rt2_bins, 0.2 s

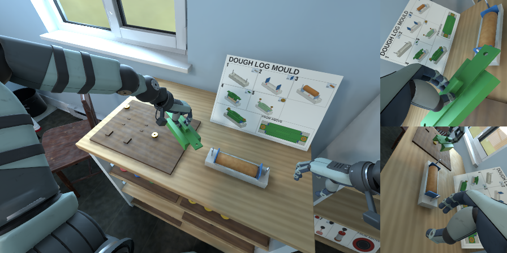R 439 -177 958, 0 1 -100, 53 85 1, 44, tips 12 11 104, 20 67 105, 5 67 105, -9 34 56. L 497 232 961, 0 1 -100, -81 59 0, 8, tips 13 -30 103, 19 -51 104, 5 -50 104, -8 -36 47. Base. Head 24 47. Camera 127 33 1400, 62 28 -73, 41 -91 0

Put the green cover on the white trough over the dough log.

0 128 128 128 128 128 128 116 128 128 128 128 128 128 128 128 128 128 128 128 128 125 131 127 128 156 255 128 128 128 128 128 128 128 128 128 128 128 128 128 128 128 128 128
